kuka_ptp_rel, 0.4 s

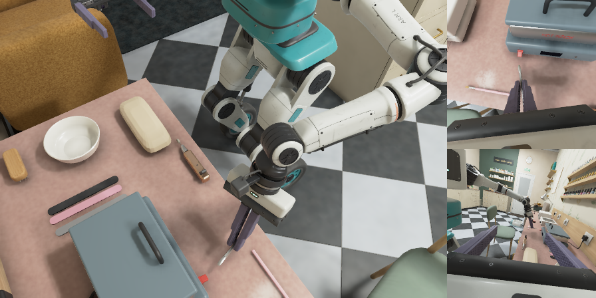R joints 34 28 -19 92 -63 82 -67, 451 -44 233, -14 98 -11, 99 14 6, 128. L joints 60 82 -72 98 -113 57 40, 507 518 49, 43 13 -89, 29 -96 0, 7. Torso joints 304. Camera 681 723 791, -32 -47 -83, -83 56 0

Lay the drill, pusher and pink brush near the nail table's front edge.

R: PTP_REL {A1 -0.04, A2 -0.01, A3 -0.01, A4 -0.06, A5 -0.01, A6 0.02, A7 -0.08}
L: PTP_REL {A1 5.10, A2 -3.91, A3 -5.11, A4 4.72, A5 -9.20, A6 10.05, A7 25.76}
L: GRIP(0.2)
